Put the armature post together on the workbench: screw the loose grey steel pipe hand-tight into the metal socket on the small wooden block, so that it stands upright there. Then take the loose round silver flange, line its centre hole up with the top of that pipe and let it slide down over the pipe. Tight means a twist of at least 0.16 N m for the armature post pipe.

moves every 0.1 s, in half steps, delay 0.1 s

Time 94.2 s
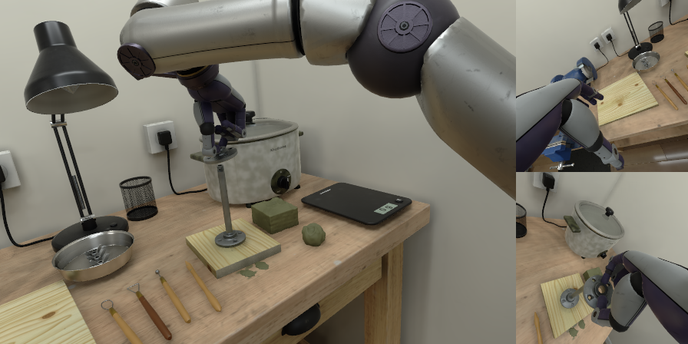C517 R480539397502600496539503592003t517531614i525569614m506531579r489528571 L432524295500600500580500439105t517512636i528385637m505384638r482384634

R494506515
R498502505500500500500
hold
hold
Rt501505497
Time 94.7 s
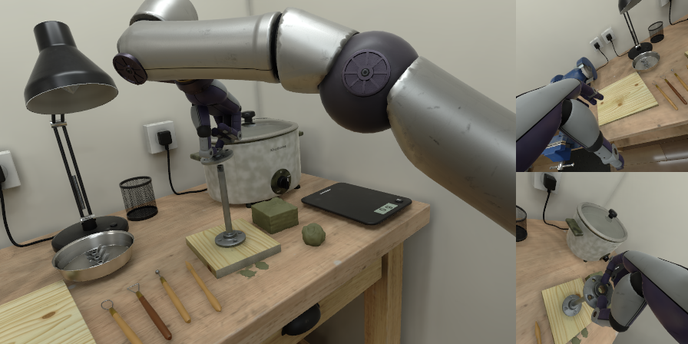C517 R478541402502600496539503592003t517531614i525569614m506531579r489528571 L432524295500600500580500439105t517512636i528385637m505384638r482384634

hold
R500504500
R503508501501500502500
R503510501
R502508499
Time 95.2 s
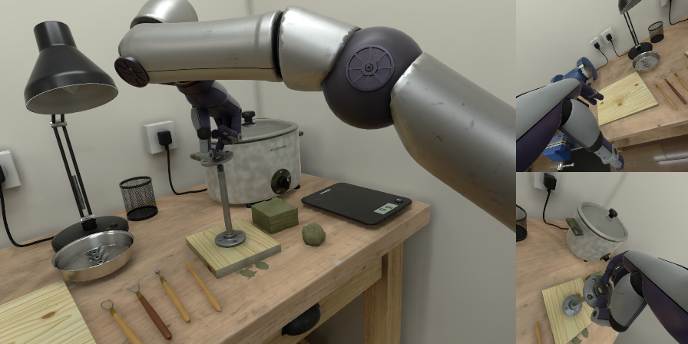C517 R478542402501600496539503592003t517531614i525569614m505531579r489528571 L432524295501600500580500439105t517512636i528385637m505384638r482384634

R500508500
R501506502
R500506500
R500504500
R500504500
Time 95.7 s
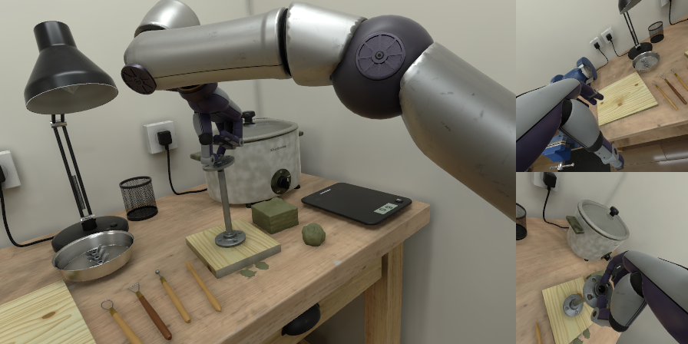C517 R478544402501600496539503592003t517531614i525569614m506531579r489528571 L432524295500600500580500439105t517512636i528385637m506384638r482384634

R500506500
R500498500
hold
hold
R500500500
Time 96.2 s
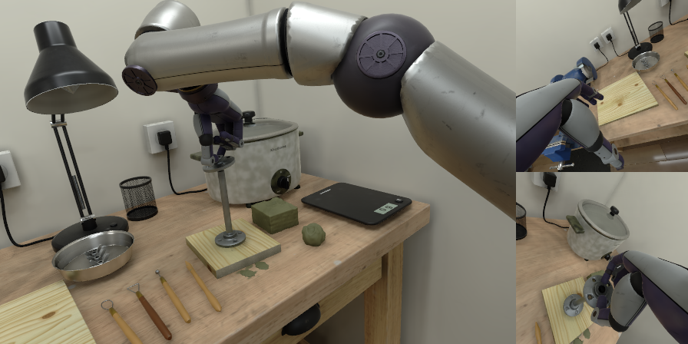C517 R478544402501600496539503592003t517531613i525569614m506531579r489528571 L432524295500600500580500439105t517512636i528385637m506384638r482384634

hold
Ri500496499
hold
R503500501
R505500502
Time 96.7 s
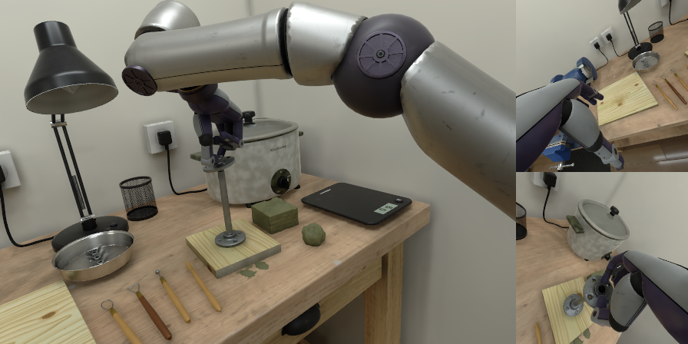C517 R478544402501600496539503592003t517531613i525570615m506531579r489528571 L432524295500600500580500439105t517512636i528385637m506384638r482384634

R505500502
R505500502
R506500504
R508500506
R505500502499500503500
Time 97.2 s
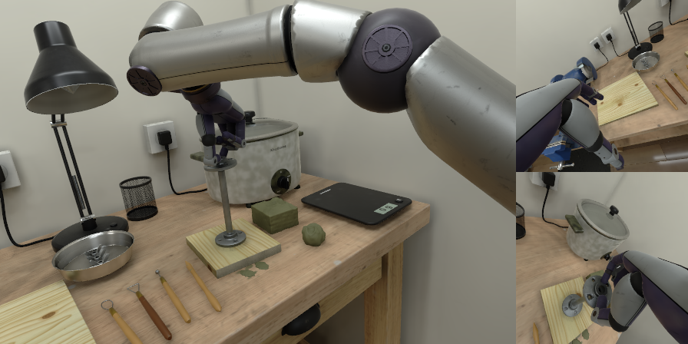C517 R479545403501600496539503592003t517531613i525570615m505531579r489528571 L432524295500600500580500439105t517512636i528385637m506384638r482384634

R503500501496500508500
R500500500494500513500
R500500500494500513500
R500500500494500513500
R500502500493500511500
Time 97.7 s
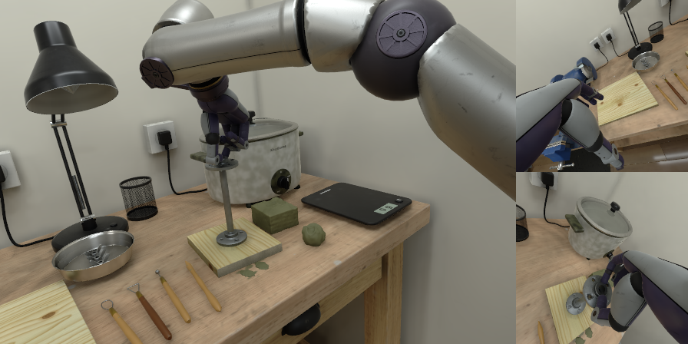C517 R480545403493599492538510592003t518531613i525570615m506531579r489528571 L432524295501600500580500439105t517512636i528385637m505384638r482384634

R500500500494500508500
hold
hold
hold
R500504500
